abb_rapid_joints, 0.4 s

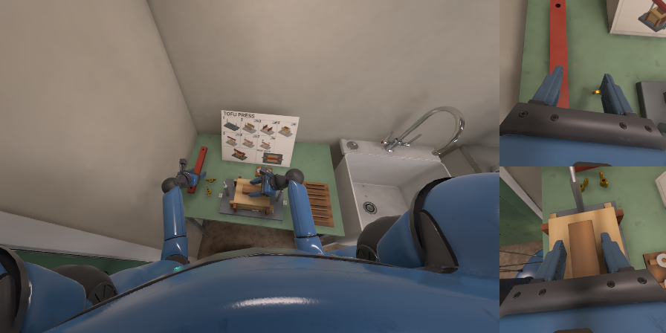R joints 2 -8 110 47 -89 107, 427 -69 137, 20 72 -67, 97 -26 1, 56. L joints 9 2 91 30 -55 138, 588 203 82, 66 -31 -69, -42 -91 0, 60. Torso joints 758. Base. Camera 98 -10 870, 53 -7 -85, -14 -99 0
T_ROB_R: MoveAbsJ [2.5,-8.1,109.8,46.5,-88.5,106.7], vmax, fine, tool0;
T_ROB_R: g_MoveTo 55.7;
T_ROB_L: MoveAbsJ [8.8,1.6,90.6,29.5,-54.8,137.6], vmax, fine, tool0;
T_ROB_L: g_MoveTo 60.3;
Set_torso [758.0];
Set_base [0.0,0.0,0.0];

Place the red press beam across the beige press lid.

T_ROB_R: MoveAbsJ [3.6,-8.3,111.1,46.7,-90.0,106.7], vmax, fine, tool0;
T_ROB_R: g_MoveTo 55.6;
T_ROB_L: MoveAbsJ [8.3,7.4,78.1,25.1,-42.8,145.6], vmax, fine, tool0;
Set_base [-0.2,0.1,0.0];
